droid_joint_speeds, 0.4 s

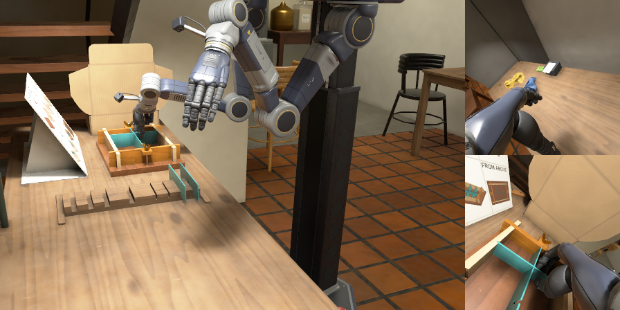R joints 12 10 13 92 -42 -91 74, 359 -466 824, -2 -7 -100, -25 -97 7, 13, tips 14 33 124, 24 61 125, 6 61 125, -10 41 61, -21 38 57. L joints -13 46 6 98 -28 -111 35, 553 197 1071, 9 -13 -99, -74 -67 2, 96, tips 15 12 123, 21 -106 124, 4 -106 125, -13 -107 122, -28 -104 102. Torso joints 624. Base. Camera 1083 1003 1328, -58 -74 -34, -79 61 3

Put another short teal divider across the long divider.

[-0.01, 0.03, -0.01, 0.17, -0.02, -0.12, -0.11, 0.86, 0.000, 0.000, 0.000, 0.000, 0.000, 0.000, 0.000, 0.000, 0.000, 0.000, 0.002, 0.007, -0.001, 0.002, 0.005, 0.00, 0.00, 0.00, 0.00, 0.00, 0.00, 0.00, 0.00, 0.000, 0.000, 0.000, 0.000, 0.000, 0.000, 0.000, 0.000, 0.000, 0.000, 0.000, 0.000, 0.000, 0.000, 0.000, 0.000, 0.000, 0.000, 0.000]
